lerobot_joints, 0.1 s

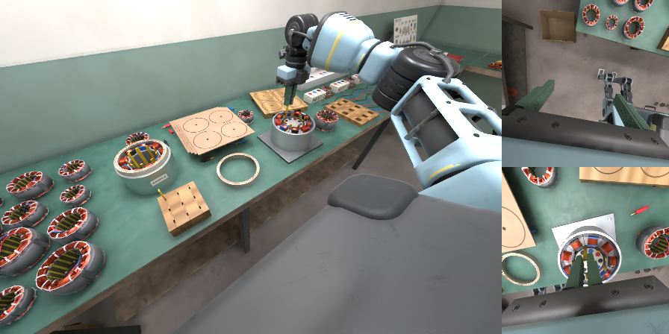R joints 130 54 -92 58 -88 97 5, 596 -513 162, 1 0 -100, -1 -100 0, 8. L joints 53 127 14 104 138 -114 21, 279 433 434, 0 0 -100, 0 -100 0, 110. Torso joints 363. Base. Head -36 48. Camera 193 -46 463, 54 -39 -74, -59 -81 0
{"right_j1.pos": 129.5, "right_j2.pos": 54.1, "right_j3.pos": -92.1, "right_j4.pos": 57.8, "right_j5.pos": -88.1, "right_j6.pos": 97.2, "right_j7.pos": 4.5, "right_grip.pos": 7, "left_j1.pos": 53.1, "left_j2.pos": 127.4, "left_j3.pos": 14.0, "left_j4.pos": 103.8, "left_j5.pos": 137.5, "left_j6.pos": -113.8, "left_j7.pos": 21.2, "left_grip.pos": 100, "t1.pos": 363.2, "forward.pos": 0.0, "left.pos": 0.0, "turn_left.pos": 0.0, "pan.pos": -36.0, "tilt.pos": 48.0}

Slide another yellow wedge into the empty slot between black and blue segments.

{"right_j1.pos": 127.4, "right_j2.pos": 54.7, "right_j3.pos": -92.1, "right_j4.pos": 58.9, "right_j5.pos": -88.2, "right_j6.pos": 95.0, "right_j7.pos": 5.0, "right_grip.pos": 6, "left_j1.pos": 53.1, "left_j2.pos": 127.4, "left_j3.pos": 14.0, "left_j4.pos": 103.7, "left_j5.pos": 137.5, "left_j6.pos": -113.8, "left_j7.pos": 21.2, "left_grip.pos": 100, "t1.pos": 363.2, "forward.pos": 0.0, "left.pos": -0.1, "turn_left.pos": 0.0, "pan.pos": -36.0, "tilt.pos": 48.0}
